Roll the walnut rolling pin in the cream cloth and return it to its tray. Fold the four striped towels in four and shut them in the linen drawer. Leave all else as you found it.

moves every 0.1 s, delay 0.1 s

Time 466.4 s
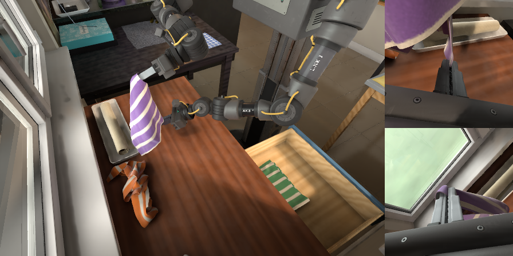C549 R455603391413542476498545589002e475583477 L462671406412547502502500600002e580625379

R502499496 L490497506500495500500
R502500497 L491498506499495500500
R502500497 L492498506499495500500
R501500497 L493496507500496500500
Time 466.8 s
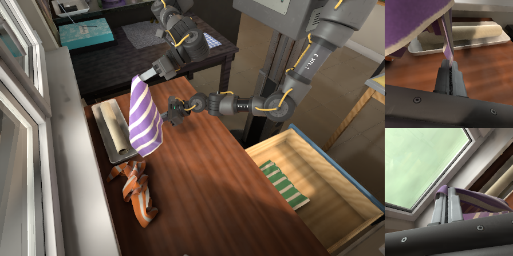C549 R456603389413542476498545589002e476582475 L458671409412547495495500600002e576625385

R501500497 L496496508500496499500
R502500497 L499495509500497498500
R502500497 L503493512501497497500e497500505
R502499497 L507491513501497497500
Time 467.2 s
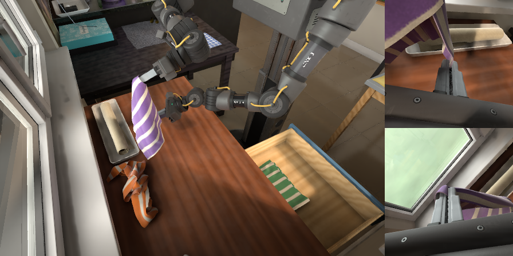C549 R456603388413542476497545589002e477582474 L456669412413548491490500599002e574626390

R502499497 L509490516500497497500
R502499497 L511489517500497497500
R501500497 L513488517500497497500
R501500497 L515488516500498497500
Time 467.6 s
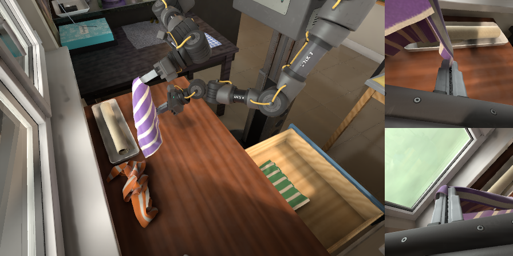C549 R457603387413542476497545589002e478582473 L459665418415552488486500599002e574626392

R502500496 L515488514500498497500
R502500496 L516488512501497497500
R502500497 L518487512501498497500
R501500498 L521485511501499496500e502500497
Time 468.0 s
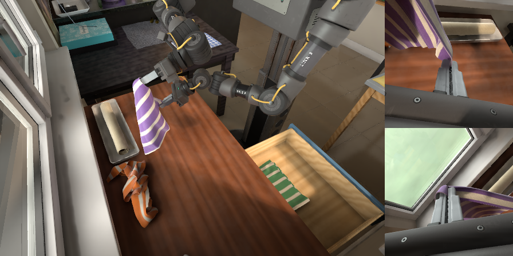C549 R457603386413542476497545589002e478581471 L464661423418555486484500599002e576628394

R501499498 L524483511500500496500
R501499497 L525481511500499496500
L525482511500499496500
R501500499 L523484510500500496500
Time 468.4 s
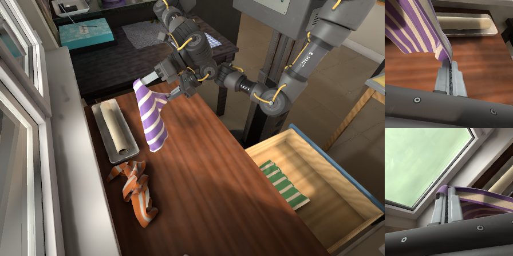C549 R458603385413542476497545589002e479581470 L473655428421559486483500598002e577628393

R500500499 L517488508500500496500
L512492506501500497500
L506496503
hold
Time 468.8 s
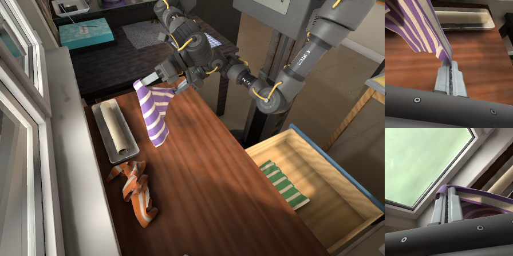C549 R458603384413542476498545589002e479581470 L482648431424564487483500598002e573626392

L500500500
hold
hold
hold
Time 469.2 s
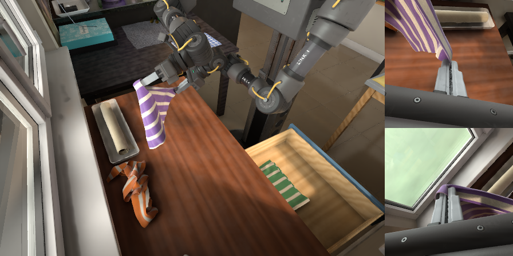C549 R458603384413542476498545589002e479581470 L483648431424564487482500598002e573626392

hold
hold
hold
hold
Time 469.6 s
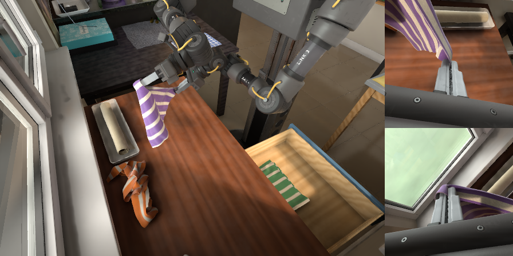C549 R458603384413542476498545589002e479581470 L483648431424564487482500598002e573626392

hold
hold
hold
hold
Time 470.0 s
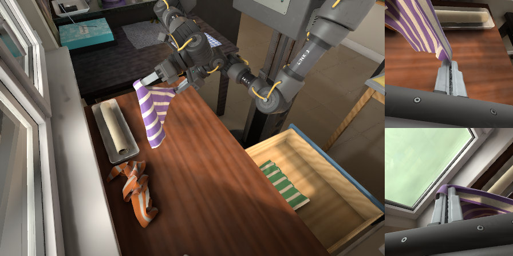C549 R458603384413542476498545589002e479581470 L483648431424564487482500598002e573626392

hold
hold
hold
hold
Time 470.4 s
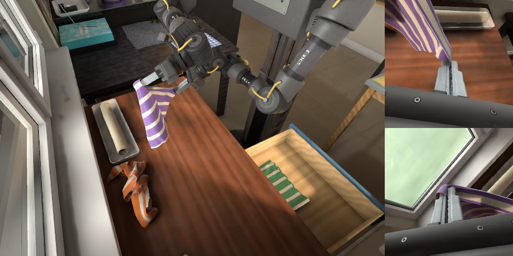C549 R458603384413542476498545589002e479581470 L483648431424564487482500598002e573626392

hold
hold
hold
hold
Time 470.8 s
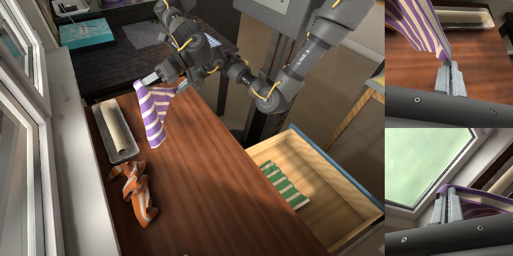C549 R458603384413542476498545589002e479581470 L483648431424564487482500598002e573626392

hold
hold
hold
hold
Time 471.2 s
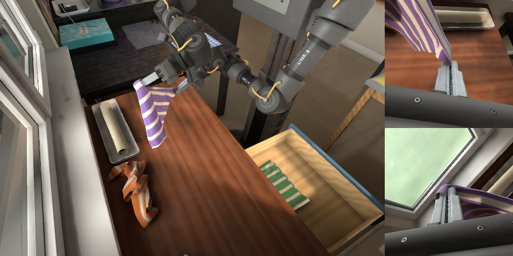C549 R458603384413542476498545589002e479581470 L483648431424564487482500598002e573626392

hold
hold
hold
hold
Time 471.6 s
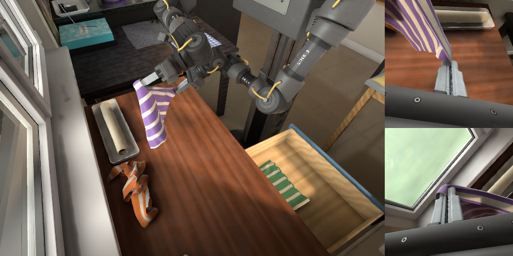C549 R458603384413542476498545589002e479581470 L483648431424564487482500598002e573626392

hold
hold
hold
hold
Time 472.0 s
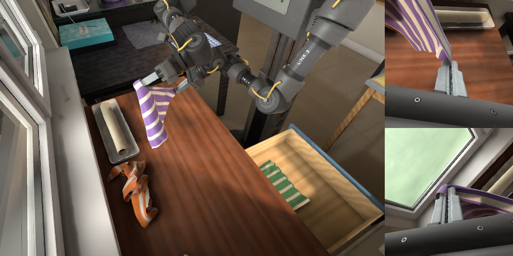C549 R458603384413542476498545589002e479581470 L483648431424564487482500598002e573626392

R501500500 L500503500
R501502500 L499506499500500499500
R502505499 L499511497
R503507498 L499515496
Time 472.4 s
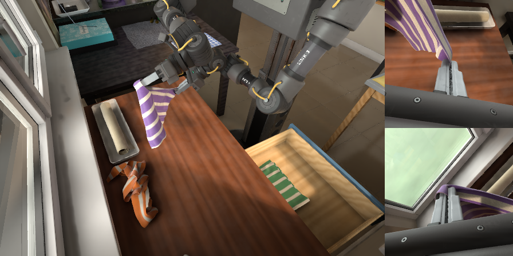C549 R458603384413542476498545589002e479581470 L482649431425564487482500598002e574626393

R504509498 L498519496e513505499
R505510498 L498521496500500500500
R506512497 L497523495
R506513497 L498525494
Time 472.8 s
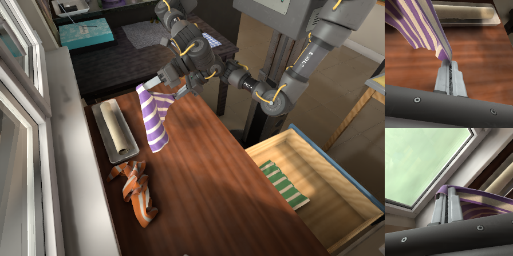C549 R459607383413542476498545589002e480582469 L481656429425564486482500598002e578628392

R506514497 L498524494
R506514497 L498523494
R507515497 L497522493
R507515497 L496521492
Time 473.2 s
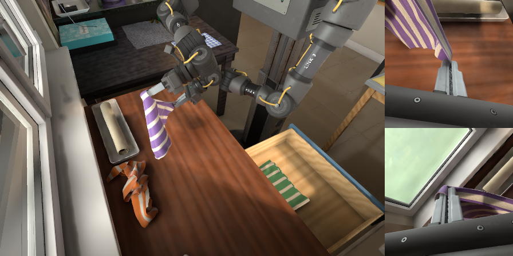C549 R462613382413542476498545589002e482583468 L480665427425564486482500598002e583630393

R506514498 L495522489
R505514498 L495523488
R506513498 L495523486e500499496
R506512498 L494522486
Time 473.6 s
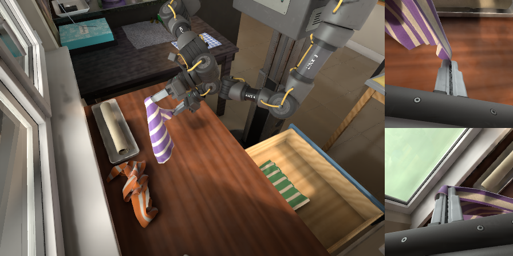C549 R464619381413542476498545589002e485584466 L478674422425565486482500598002e585631393

R505510498 L494519487
R504509499 L495517489
R502505500 L497512492
R501503500 L498508494499500500513
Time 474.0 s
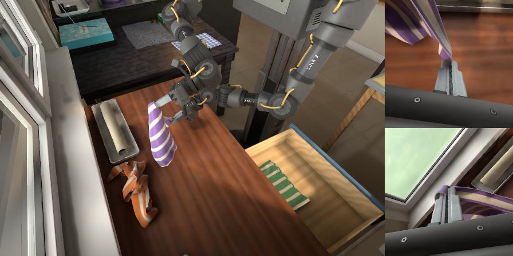C549 R466623381413542476497545589002e487585465 L476683417425565486482500598002e584630393

R501502500
R501501500
L500500500
L500500500500500500515
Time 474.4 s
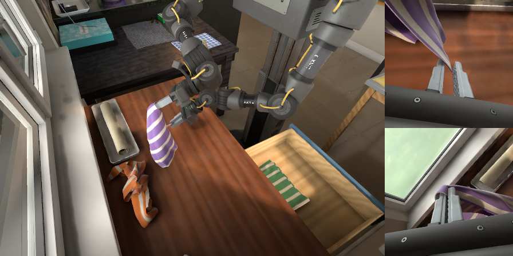C549 R467624381413542476497545589002e487586465 L475685416425564486482501598015e584630393

hold
hold
hold
hold
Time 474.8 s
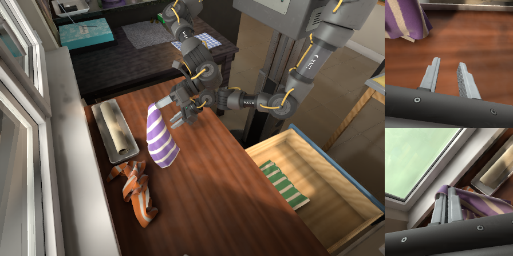C549 R467624381413542476497545589002e487586465 L475685416425564486482501598030e584630393

L503497501
L506494501500500500503
L511491501
L514489500500500500503
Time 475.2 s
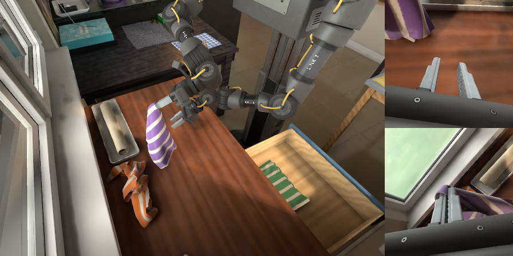C549 R467624381413542476497545589002e487586465 L476684416425564486482501598032e585630392

L517490500
L517491500
L519493498500498500500
L520494496500497501500
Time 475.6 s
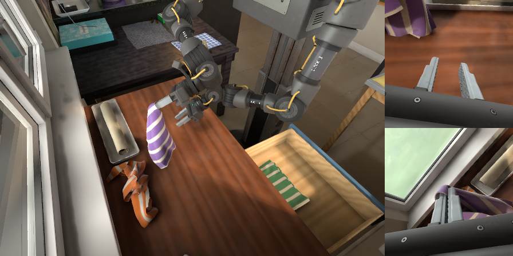C549 R467624381413542476497545589002e487586465 L483680416425565486482501598035e590631389

L524496493500495501500e516501493
L525496490500495501503
L527497488499494501500
L527498488499494501500
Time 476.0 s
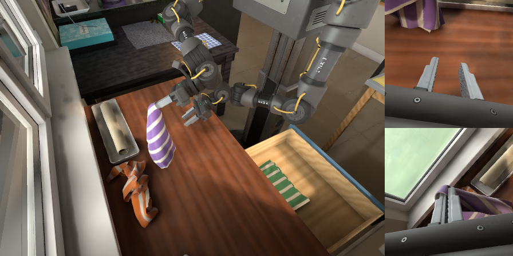C549 R467624381413542476497545589002e487586465 L492678413425564482477500597037e597632386

L525498488499494501500
L522498489500494501500
L516499492500495501500
L511500495499496501503
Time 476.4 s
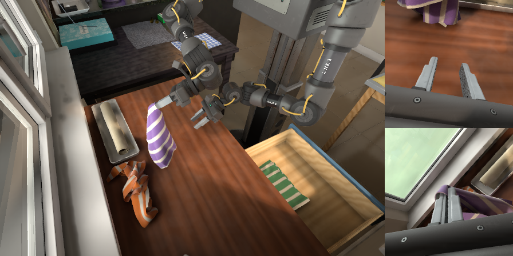C549 R467624381413542476497545589002e487586465 L502677408426563476469500595038e604632385

L505500497499497501500
hold
hold
hold
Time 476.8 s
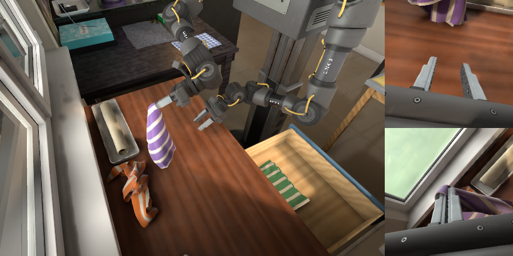C549 R467624381413542476497545589002e487586465 L505677407426562472465501594041e606633387

hold
hold
hold
hold
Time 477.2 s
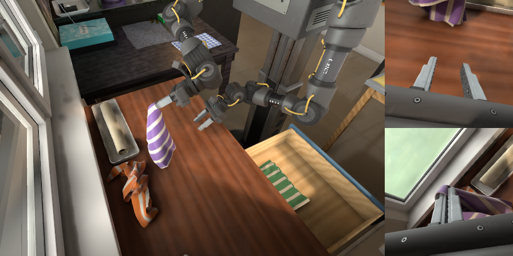C549 R467624381413542476497545589002e487586465 L505677407426562472465501594041e606633387

R500500501501500500500 L501499500500501500500
R501500502502499501500 L502499499500502500500
R503500503503499501500 L505500497500503500500
R504501504503499501500 L506500496500503500500
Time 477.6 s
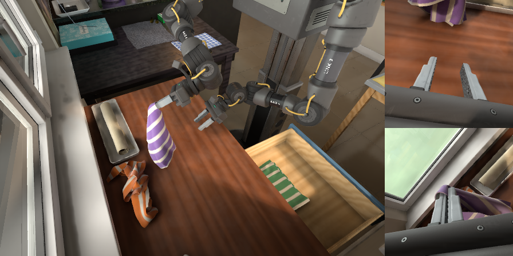C549 R467624381412542476496543590002e487586465 L505676407426562474467501594041e607633386

R505501506504498501500 L508499494500504499500
R506502507504498501500 L509498494501504499500
R506502509504498501500 L511499492500504500500e511493478
R507502509505498501500 L512499492500505500500
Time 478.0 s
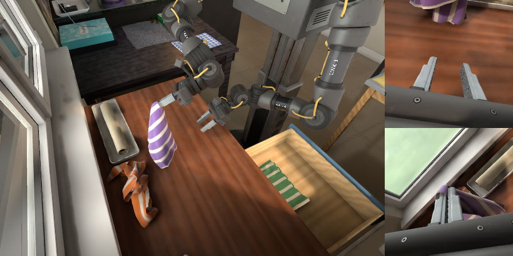C549 R469625383413542476494539592002e486586466 L509676404425563478472500596041e611631380

R508502510505497502500 L513499491500505500500
R509502511505498502500 L514498490501505500500
R509502512506498502500 L515498490501505500500
R510502512506498501500 L515498489500505499500
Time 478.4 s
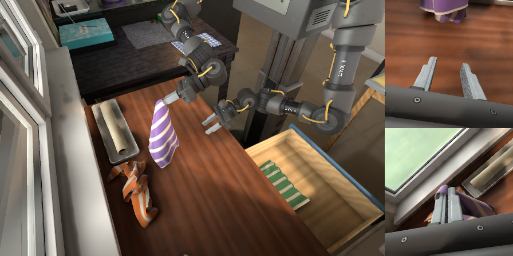C549 R472626388412542476490532594002e485588468 L514676401424563483478500598041e616628372

R510502512506497501500e501509507 L515499489500505499500
R510503513506497502500 L515499489500505500500
R510503513506497502500 L515499490500505500500
R510503513506498502500 L515498491500505499500
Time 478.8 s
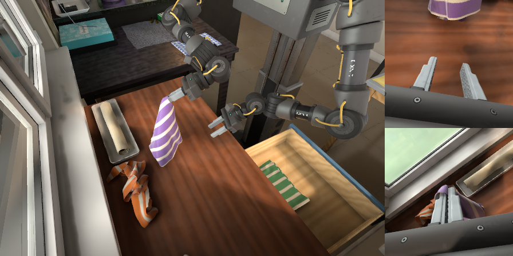C549 R476627393412542476485524596002e485591471 L520675396423563488485500599041e622623363

R510503513506498501500 L514498491500505499500
R510503513506498501500 L512499491500505500500
R509502512506497502500 L511499492501505500500
R509502511505497502500 L510499493501505500500
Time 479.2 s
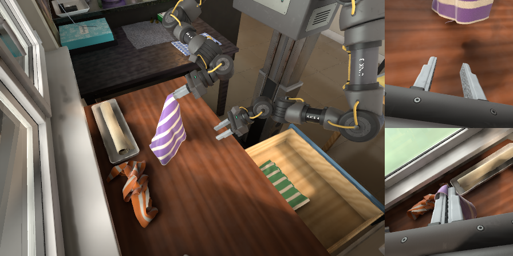C549 R480628397413542476482517597002e486594474 L525675393423564493491501600041e627617356

R508502511505497502500 L509499493500504499500
R507502510505498501500 L508499495500504500500
R507502509505498501500 L505499497500503500500
R506502508505498501500 L503500498500503500500
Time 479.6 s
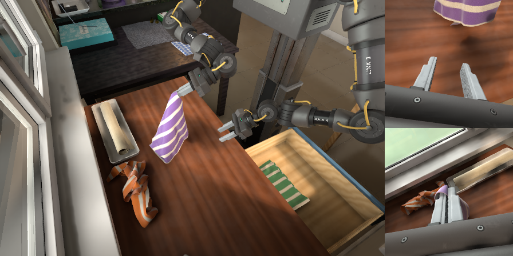C549 R484629402413542476477508597002e485596476 L529674390423564498497500600041e630612351

R506501507504498501500 L501500499
R504501505504498501500
R503501504504499501500
R502501503503499501500e498498499
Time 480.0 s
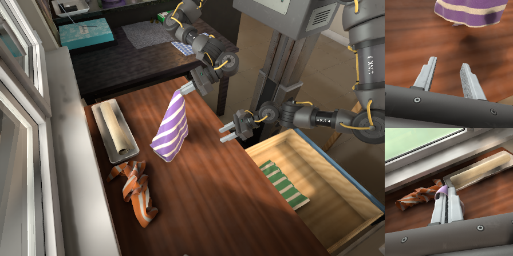C549 R486629404413542476475502597002e486598477 L530674390423564499499500600041e630611349

Re497496499
hold
hold
hold
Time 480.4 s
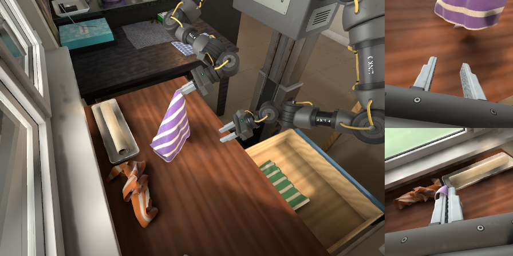C549 R486629405413542476474500597002e485597477 L530674390423564499499500600041e630611349

hold
hold
hold
hold
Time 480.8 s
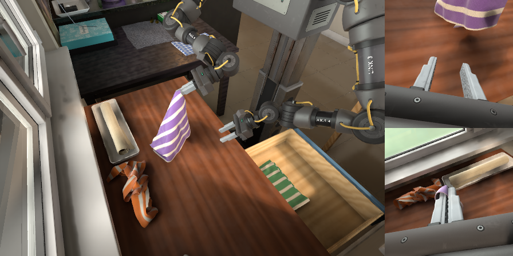C549 R486629405413542476474501597002e485597477 L530674390423564499499500600041e630611349

hold
hold
hold
hold
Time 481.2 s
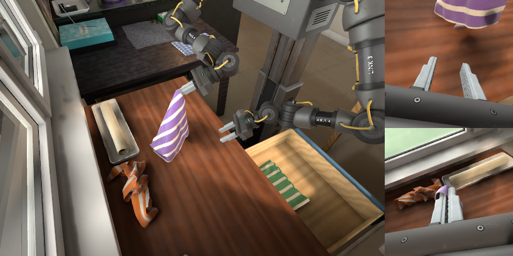C549 R486629405413542476474501597002e485597477 L530674390423564499499500600041e630611349

hold
R500502499501498500500
R499505497501497499500
R498510495501496498500
R497515493501496498500
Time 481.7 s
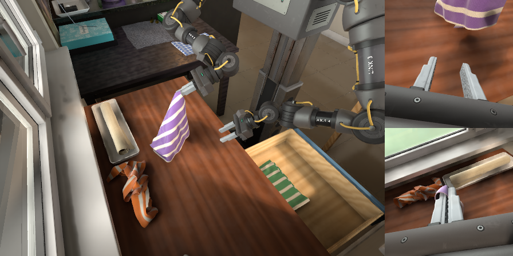C549 R486630404413543475472500596002e485597477 L530674390423564499499500600041e630611349

R497519492501495498500
R496520490501494497500
R496521490502494497500
R495522490502494497500
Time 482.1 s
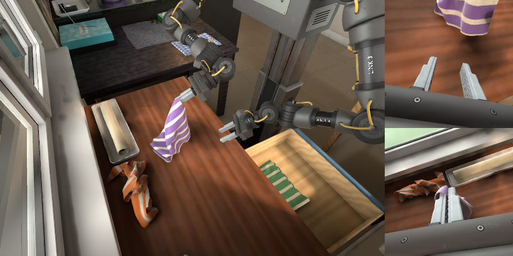C549 R485637401416546470466500594002e485596477 L530674390423564499499500600041e630611349

R494521492501493497500
R493519493501493497500
R492517494501493497500
R491515494502493497500
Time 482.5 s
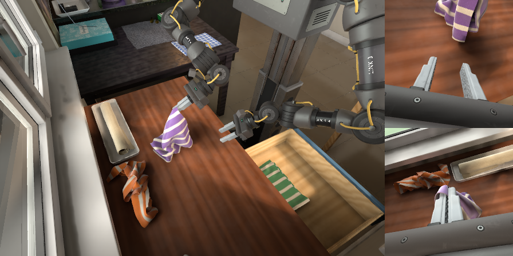C549 R482646397421549464458499591002e483595477 L530674390423564499499500600041e630611349

R490513494502492497500
R489513494502492497500
R488512493502492497500
R488513493502492497500
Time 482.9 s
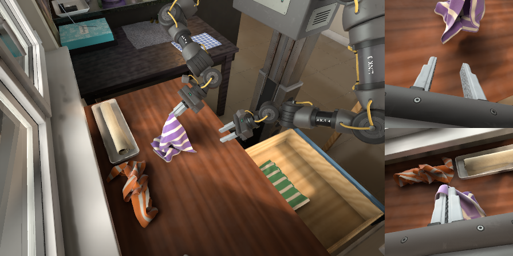C549 R478651395427553457449499586002e480591478 L530674390423564499499500600041e630611349

R487513493502491497500
R488512494502491497500
R489511495502491497500
R491511495502491497500e493487499
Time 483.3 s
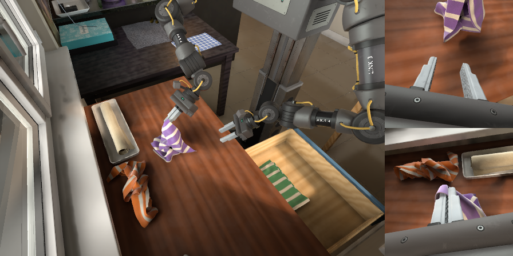C549 R474656392433556452441499581002e477587478 L530674390423564499499500600041e630611349

R493511496502491496500e493487499
R496510497502491496500
R496510501503489497500
R496509503503487498500
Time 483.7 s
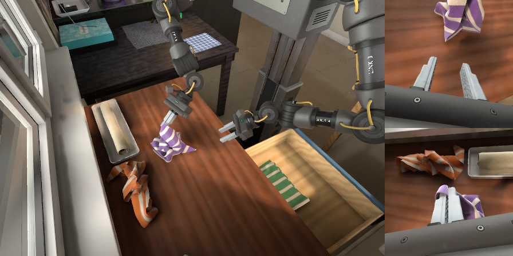C549 R470661390443561445430500572002e475583478 L530674390423564499499500600041e630611349

R494509507504486498500
R493510510504486498500
R491510513504486498500
R490509515504486498500e487495520
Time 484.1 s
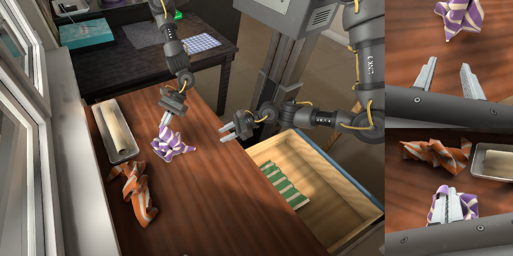C549 R468665392455566439418498558002e471578481 L530674390423564500499500600041e630611349

R489508517504485498500e487500526
R488509519504485498500e488502529
R487508520504485498500e489502527
R487509521504485498500e490501526
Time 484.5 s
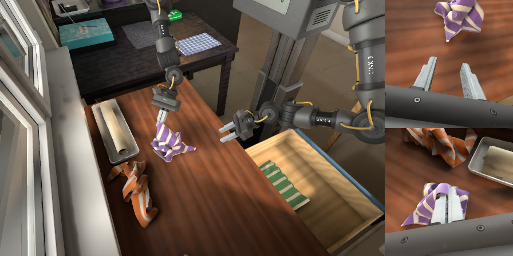C549 R464669399470570436409497540002e466577490 L530674390423564499499500600041e630611349

R489508520504485498500e492498521
R489507519504486498500e494498518
R489507518504486498500e495499515
R490508517504486498500
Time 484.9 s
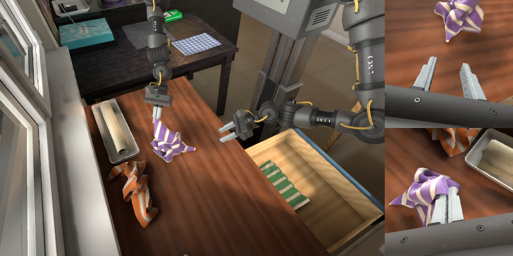C549 R459672407485574435402498521002e462577499 L530674390423564499499500600041e630611349

R491508516505486499500
R492507516505486501500e498497504
R494508517505486503500e499500506
R495508519505486504500
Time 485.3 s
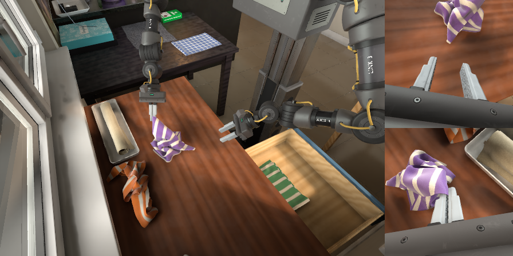C549 R455675413498578438400498501002e461576501 L530674390423564499499500600041e630611349

R496508520505486503500
R496507520506486503500e498497502
R497508519506486503500e499499503
R499507517505487503500e499499502
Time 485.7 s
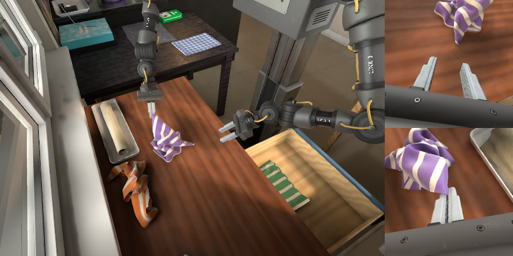C549 R454678420505582443401495484002e460575503 L530674390423564499499500600041e630611350

R499506516505488503500e500499502
R499504513504489503500e500499501
R500503510504490503500e500499498
R500503506503491502500e501497496
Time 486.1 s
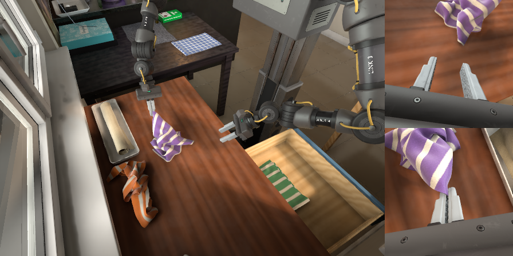C549 R453681428511587451407492465002e460575504 L530674390423564499499500600041e630611349

R500501503502495501500
R500500501
hold
hold
